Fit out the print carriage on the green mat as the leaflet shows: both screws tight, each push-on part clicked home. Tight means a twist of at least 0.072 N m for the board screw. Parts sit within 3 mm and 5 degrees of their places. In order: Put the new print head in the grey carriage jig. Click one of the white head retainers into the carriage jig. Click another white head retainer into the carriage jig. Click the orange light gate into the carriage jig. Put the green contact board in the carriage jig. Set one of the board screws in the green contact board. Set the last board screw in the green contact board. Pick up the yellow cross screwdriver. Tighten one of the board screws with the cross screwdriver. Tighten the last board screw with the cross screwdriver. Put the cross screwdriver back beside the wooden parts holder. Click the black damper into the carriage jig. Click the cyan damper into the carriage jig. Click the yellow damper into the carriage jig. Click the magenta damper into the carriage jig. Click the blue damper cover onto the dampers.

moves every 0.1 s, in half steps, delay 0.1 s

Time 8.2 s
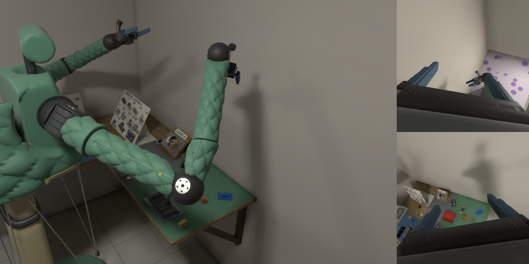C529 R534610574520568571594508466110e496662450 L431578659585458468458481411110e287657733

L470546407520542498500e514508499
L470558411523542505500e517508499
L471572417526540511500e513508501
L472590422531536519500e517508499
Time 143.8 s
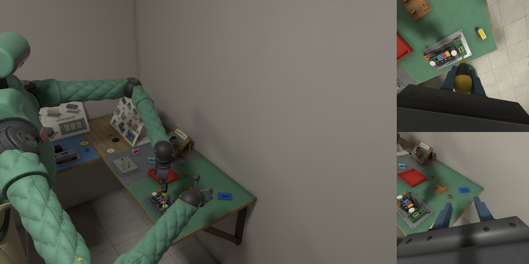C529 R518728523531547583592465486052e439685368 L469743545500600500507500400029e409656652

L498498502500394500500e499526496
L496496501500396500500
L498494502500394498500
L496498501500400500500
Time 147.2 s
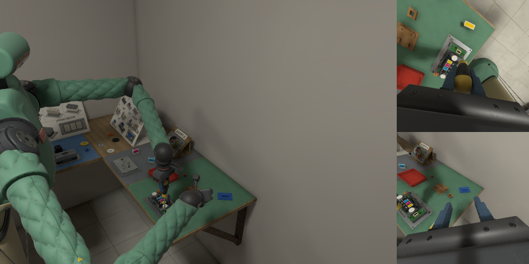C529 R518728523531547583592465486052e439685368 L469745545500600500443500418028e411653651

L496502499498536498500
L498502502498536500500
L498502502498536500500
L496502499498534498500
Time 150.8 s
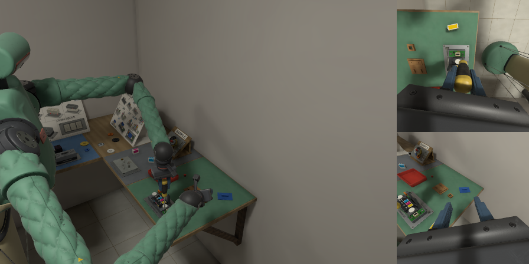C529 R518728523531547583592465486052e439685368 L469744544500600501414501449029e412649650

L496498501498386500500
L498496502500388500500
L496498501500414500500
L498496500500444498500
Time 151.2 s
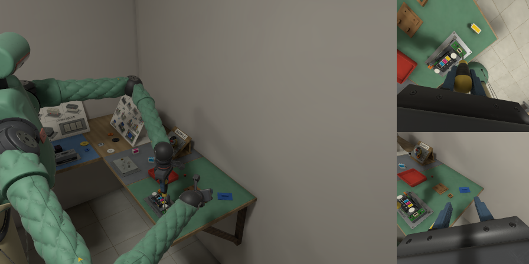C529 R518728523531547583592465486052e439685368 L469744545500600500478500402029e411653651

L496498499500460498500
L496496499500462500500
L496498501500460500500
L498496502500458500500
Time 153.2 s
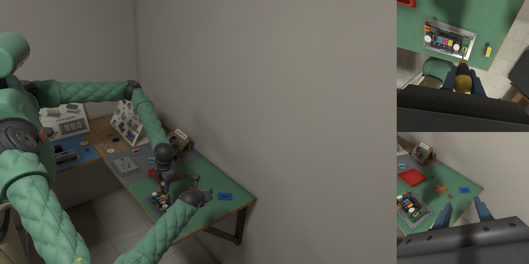C529 R518728523531547583592465486052e439685368 L469745544500600500556500417028e409659652

L496502499500616498500
L496502501500610498500
L498502502500588500500
L498502502500560500500e508494489
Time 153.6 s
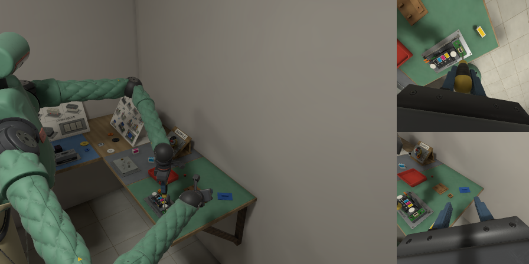C529 R518728523531547583592465486052e439685368 L469745544500600501480501402028e411654651

L498502502498542500500
L496502501498540498500
L496502501498540498500
L498502502500540500500
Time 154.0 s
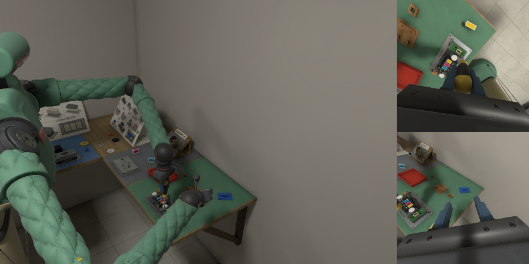C529 R518728523531547583592465486052e439685368 L469745545500600501447500415028e411652650

L498502500500540500500
L498502500500538500500
L496502501498540500500
L496502501498540500500
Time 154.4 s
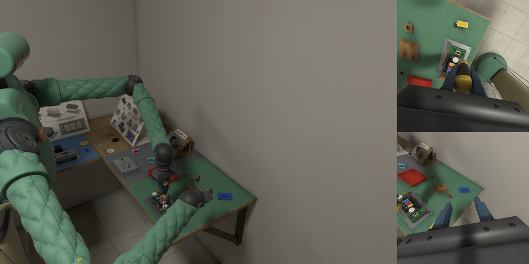C529 R518728523531547583592465486052e439685368 L469745544500600501428500431028e412651650

L496502501498540498500e505496493
L496502501498544500500
L498504500498570500500
L498504500500598500500
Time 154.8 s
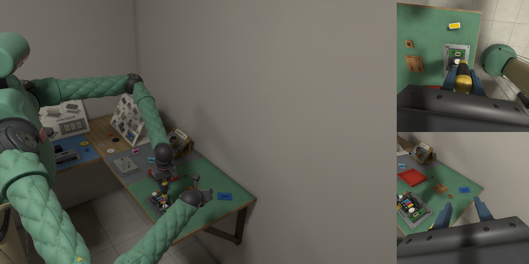C529 R518728523531547583592465486052e439685368 L469745545500600501410500456028e412648650

L498504500500612500500
L496504501498616500500
L496504501498616500500e509494487
L496504501498618500500
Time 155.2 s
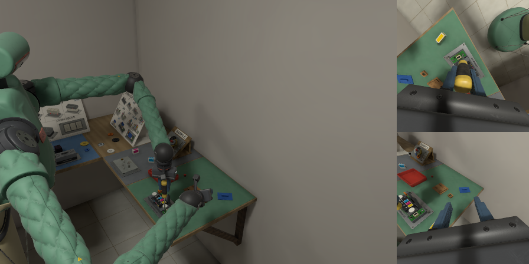C529 R518728523531547583592465486052e439685368 L469745545500600501404499527028e413646649

L496504499500618500500
L496504499500616500500
L496504499500616500500e509496487
L496504501498616502500
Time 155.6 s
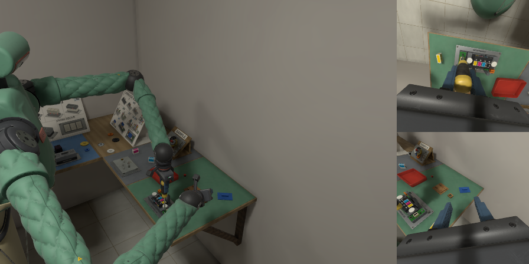C529 R518728523531547583592465486052e439685368 L469745544500600501446499584028e414643648

L496504501500616502500
L496502501500606500500
L496496501500556500500e505496493
L496490501498494500500
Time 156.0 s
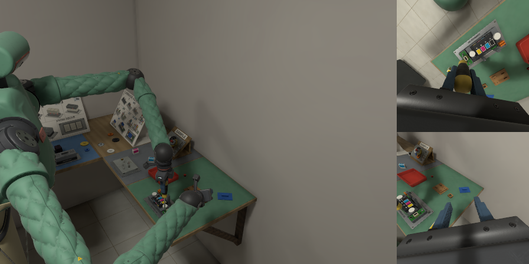C529 R518728523531547583592465486052e439685369 L469745544500600501531499595028e414640647

L496488501500438500500
L496490501500404500500
L496496501498388500500e503520494
L498496502498384500500
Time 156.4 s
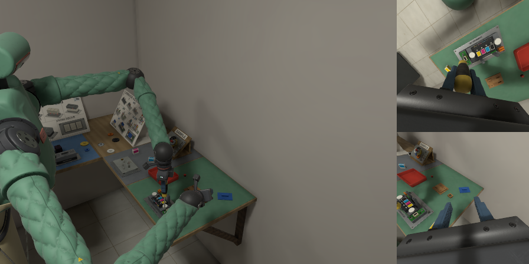C529 R518728523531547583592465486052e439685368 L469744544500600501499499600028e414640648

L498496502500382500500
L498498502500384500500
L498498500500384498500e503520494
L498498500500384498500
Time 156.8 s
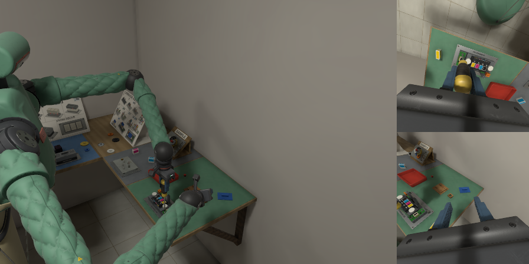C529 R518728523531547583592465486052e439685368 L469744545500600500425499566029e413643649

L496496499500386498500
L496496501500382500500e500524498
L496496501498384500500
L498498502500382500500e500520498
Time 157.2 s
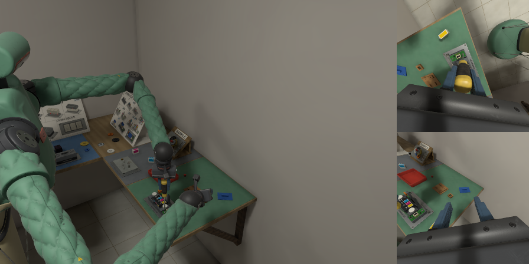C529 R518728523531547583592465486052e439685368 L469744544500600501401500490029e413646649

L498498502500382498500
L498496502500388498500
L496498501500414500500
L496496501500442500500
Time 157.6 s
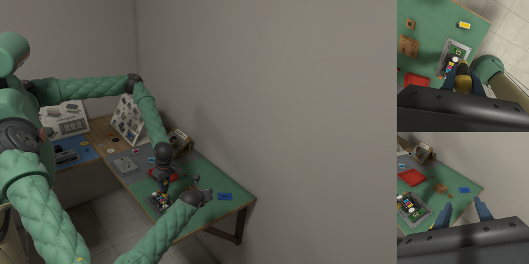C529 R518728523531547583592465486052e439685368 L469744544500600500440501420029e412649650

L498496500500458500500e506508491
L498496500500462500500
L498496502500462500500
L496498501500460500500
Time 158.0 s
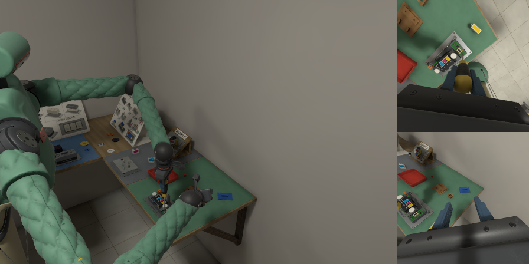C529 R518728523531547583592465486052e439685368 L469744544500600500473500404028e411651651

L496498501500434498500
L496498501500404498500
L498496502500388500500e501524494
L498496502500384500500
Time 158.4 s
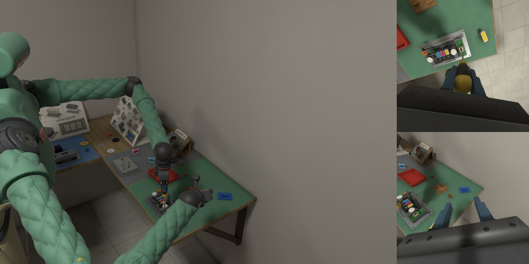C529 R518728523531547583592465486052e439685368 L469744544500600501519500402029e411654651

L498496500500386500500
L496500499500388498500
L496504501500410498500e499528496
L496510501500440500500
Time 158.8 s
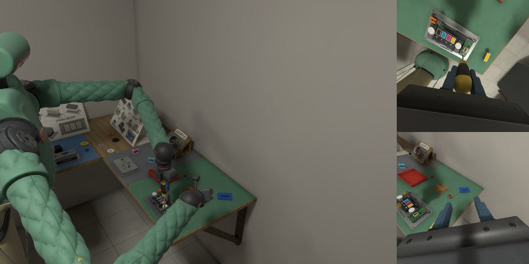C529 R518728523531547583592465486052e439685368 L469744544500600500585500448029e409659652

L498508502500470500500
hold
hold
L498504502500518500500
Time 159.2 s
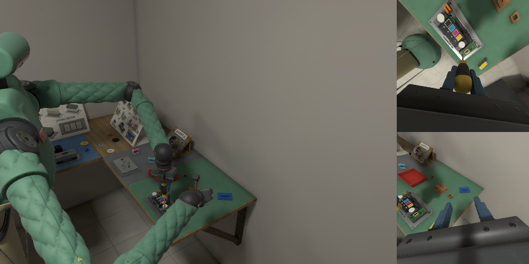C529 R518728523531547583592465486052e439685368 L469745544500600500596500474028e409661652

L496504499500538500500
L496504499500568500500e510486490
L496504499500596500500
L496504501500608500500
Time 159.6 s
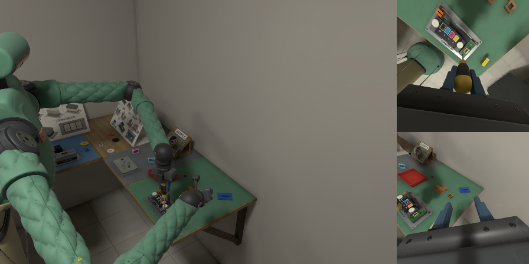C529 R518728523531547583592465486052e439685369 L469745544500600500587500450028e410659652

L496504499500612500500
L496504501500612500500
L496504501500614500500e511486488
L498504502498614500500
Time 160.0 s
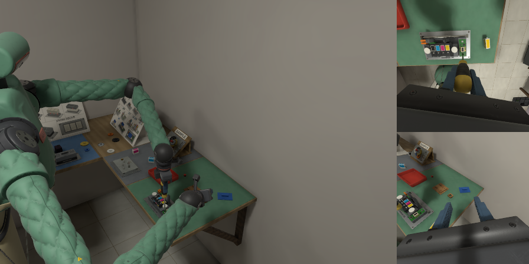C529 R518728523531547583592465486052e439685368 L469746544500600501527501404028e411655651

L498504502498612500500
L496504501498610500500e508486491
L496504499498608500500
L496504499500586500500
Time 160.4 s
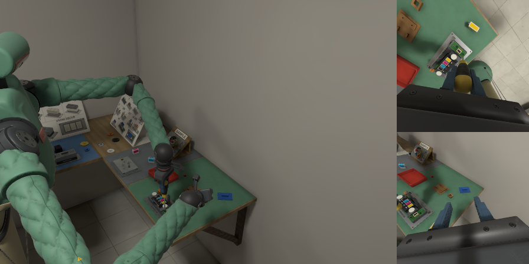C529 R518728523531547583592465486052e439685368 L469746545500600501451500413028e412650650

L496504499500558500500
L498504500498542500500
L496504501498538500500
L496504501498538500500
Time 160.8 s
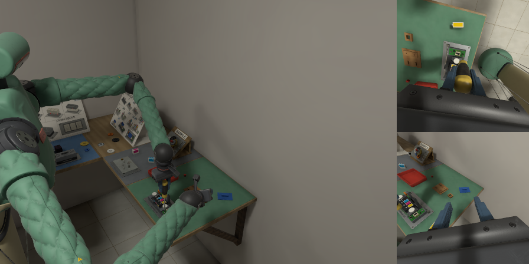C529 R518728523531547583592465486052e439685368 L469746544500600501417500445028e413648649

L496504499498538500500
L496504499498538500500
L496504499498538500500
L496504499498540500500
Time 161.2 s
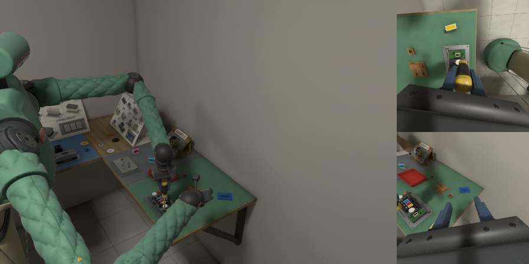C529 R518728523531547583592465486052e439685368 L469746544500600501405500468028e413647649

L496504499498540500500
L496504499498538500500e506504491
L496504499498542500500
L496504499498568500500
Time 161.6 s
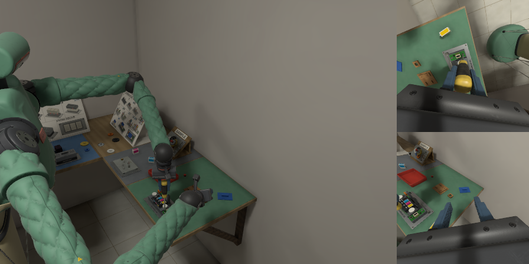C529 R518728523531547583592465486052e439685368 L469746544500600501400500494028e413646649

L496504499498594500500
L496506499498610502500e509496487
L496506499498614502500
L496506499498614502500
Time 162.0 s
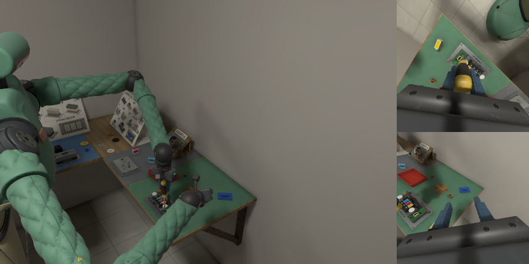C529 R518728523531547583592465486052e439685368 L469746544500600501414499551028e414643648

L496506499498614500500
L496506501498612502500
L496506501498614502500e505498493
L496506501498612502500
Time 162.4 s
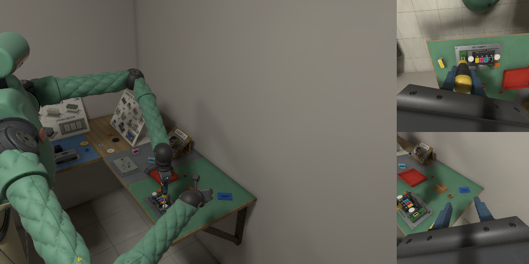C529 R518728523531547583592465486052e439685368 L469746544500600501476499597028e414641647

L496504499500604500500
L494498499500552500500
L496492499500492500500
L496490501498438500500
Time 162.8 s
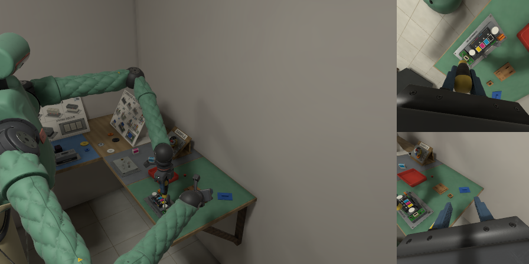C529 R518728523531547583592465486052e439686368 L469746544500600501537499593028e415639646

L496490501498402500500e502512498
L496496501498386500500e503512496
L496496501500382500500
L496498501500382500500
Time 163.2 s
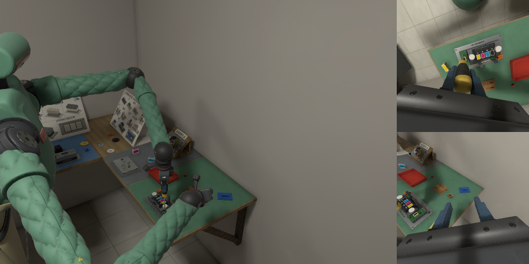C529 R518728523531547583592465486052e439685368 L469744544500600500479500598028e414639647

L498496502500382498500
L498498502500384498500
L498496502500384500500e503520494
L498496500498386500500
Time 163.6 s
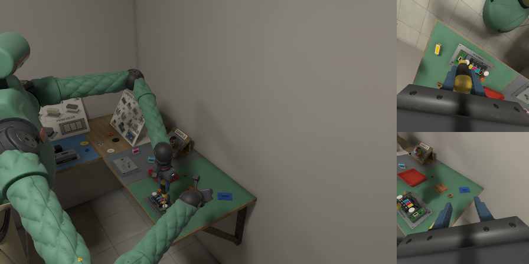C529 R518728523531547583592465486052e439685368 L469745544500600501413500549029e414642648

L498496500500382498500
L496498501500382498500
L496496501500384498500e500520498
L496498501500382500500
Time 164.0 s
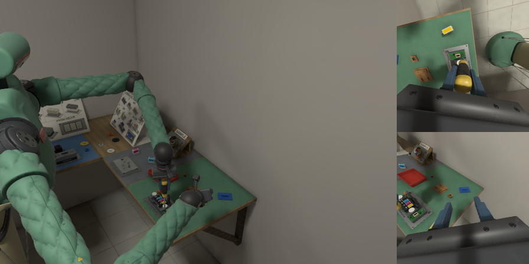C529 R518728523531547583592465486052e439685368 L469745544500600501405500469029e413645649

L498498500500388500500
L498498500500418500500e503518494
L498496502500444498500
L496496501500458498500
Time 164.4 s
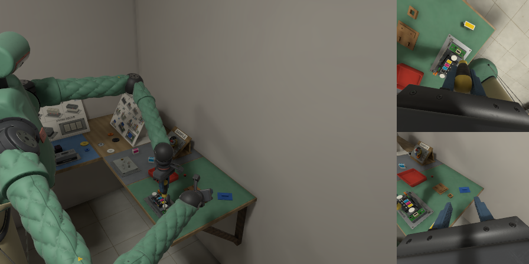C529 R518728523531547583592465486052e439685368 L469745544500600500452500412028e412648650

L496496501500462500500
L498496502500462500500
L498498502500458500500
L498498502500434500500
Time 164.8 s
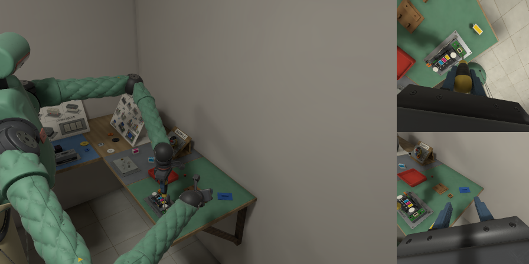C529 R518728523531547583592465486052e439685368 L469745544500600501479501402028e412649650

L496498501500406500500e501520496
L496496499500388498500
L496496499500382498500
L498498502500382500500e498528498
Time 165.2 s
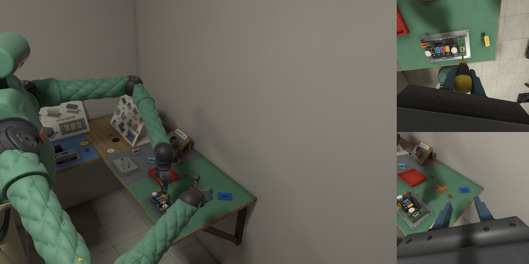C529 R518728523531547583592465486052e439685368 L469745544500600501538501408028e411652651

L498498502498390500500
L498504502500410500500
L496512501500440500500
L496508499500470500500
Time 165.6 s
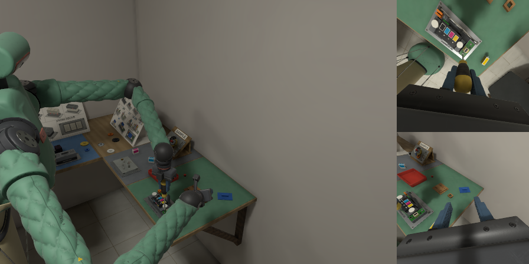C529 R518728523531547583592465486052e439685368 L469745544500600500592500460028e410657652

L496506499500490500500
hold
hold
L496506501500518500500
